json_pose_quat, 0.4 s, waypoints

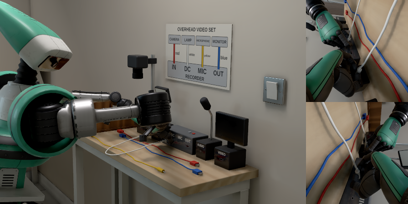R 661 74 885, 70 1 -72, 1 100 2, 0, tips 21 37 105, 19 57 108, 7 45 63, -10 43 56, -22 42 51. L 666 206 890, 69 0 -72, -3 100 -2, 1, tips 18 -36 107, 19 -58 107, 6 -45 63, -10 -43 56, -22 -42 51. Base. Camera -298 -1301 1351, 53 83 -18, 84 -54 0
{"right": {"position": [0.661, 0.074, 0.885], "rotation": [0.377, 0.008, 0.926, 0.008], "gripper": 0.000, "thumb": [0.021, 0.037, 0.105], "index": [0.019, 0.057, 0.108], "middle": [0.007, 0.045, 0.063], "ring": [-0.010, 0.043, 0.056], "little": [-0.022, 0.042, 0.051]}, "left": {"position": [0.666, 0.206, 0.890], "rotation": [0.374, -0.017, 0.927, -0.005], "gripper": 0.001, "thumb": [0.018, -0.036, 0.107], "index": [0.019, -0.058, 0.107], "middle": [0.006, -0.045, 0.063], "ring": [-0.010, -0.043, 0.056], "little": [-0.022, -0.042, 0.051]}, "base": [0.000, 0.000, 0.000]}

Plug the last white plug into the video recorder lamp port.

{"right": {"position": [0.671, 0.070, 0.885], "rotation": [0.389, -0.026, 0.921, 0.020], "gripper": 0.001, "thumb": [0.021, 0.058, 0.091], "index": [0.023, 0.036, 0.092], "middle": [0.007, 0.045, 0.064], "little": [-0.022, 0.042, 0.052]}, "left": {"position": [0.674, 0.208, 0.888], "rotation": [0.374, -0.017, 0.927, -0.002], "gripper": 0.000, "thumb": [0.019, -0.059, 0.091], "index": [0.023, -0.037, 0.092], "middle": [0.006, -0.045, 0.062], "ring": [-0.010, -0.044, 0.055], "little": [-0.021, -0.042, 0.051]}, "base": [0.000, 0.000, -0.001]}
